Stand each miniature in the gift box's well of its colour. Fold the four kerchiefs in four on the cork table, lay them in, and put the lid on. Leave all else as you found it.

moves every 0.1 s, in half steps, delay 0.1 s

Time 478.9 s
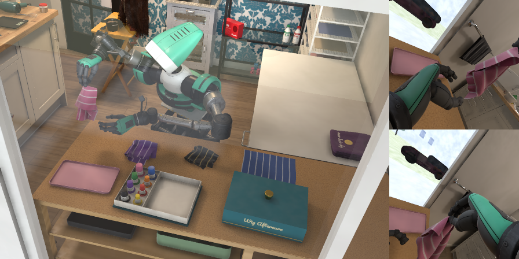C536 R395709616476588458453452426000t516543623i524552624m507552624r490543556l478541551e392710731 L412756615408517534535500594049t515485625i524421625m506421625r490460566l479461559e548752606

hold
R502500499
hold
R502500501502500499500
R501500502
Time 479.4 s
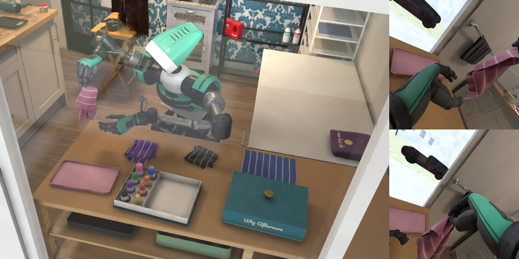C536 R395709616476588458453452426000t516543623i524552624m507552624r490543556l478541551e392710731 L412756615408517535535500594049t515485625i524421625m506421625r490460566l479461559e548752606

hold
hold
hold
R499498498500512500500 L501498502499494498500e496508499
R496498495502524499500e515490473 L501498504499488498500e489512499
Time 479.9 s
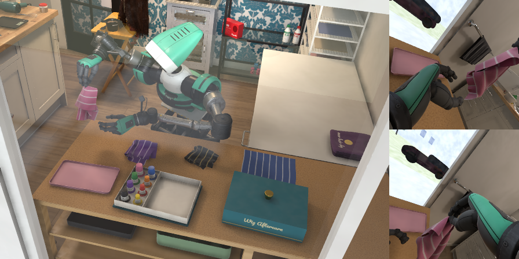C536 R395710616477588459453453425000t516543623i524552624m507552624r490543556l478541551e393710731 L412756615408517535535500594049t515485625i524421625m506421625r490460566l479461560e548752606

R498496492502530499500 L502498506499486498500
R498498492502532499500e522490461 L500498506499486498500e485512498
R496498493502532499500 L500498506499486496500
R496498493504530499500 L500498506499486496500e483516498
R494498493504528499500 L501496504499488498500
